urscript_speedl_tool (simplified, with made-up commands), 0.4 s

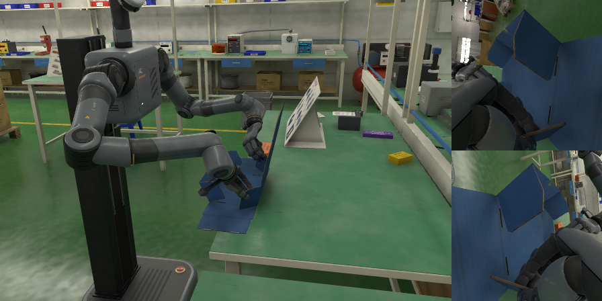R 46 572 1110, 59 80 12, -22 1 98, 0, tips 14 37 121, 24 51 122, 6 56 124, -14 58 120. L 124 570 1433, 48 79 -38, 62 0 79, 0, tips 14 -39 122, 24 -52 122, 6 -57 123, -14 -59 121. Base. Camera 1413, -1 35 94, 100 2 0

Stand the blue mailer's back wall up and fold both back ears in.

right: speedl(in_tool([0.008, 0.040, -0.005, 0.43, 0.02, 0.57]), a=5)
right: rq_move(255)
right: set_thumb([0.004, 0.002, -0.001])
right: set_index([0.000, 0.000, 0.000])
right: set_middle([0.000, 0.000, 0.000])
right: set_ring([0.000, 0.000, 0.000])
left: speedl(in_tool([0.008, -0.039, -0.007, -0.45, 0.00, -0.59]), a=5)
left: rq_move(254)
left: set_thumb([0.003, -0.003, -0.002])
left: set_index([-0.001, 0.001, 0.003])
left: set_middle([0.000, 0.000, 0.000])
left: set_ring([0.000, 0.000, 0.000])
set_base([0.000, 0.000, 0.000])
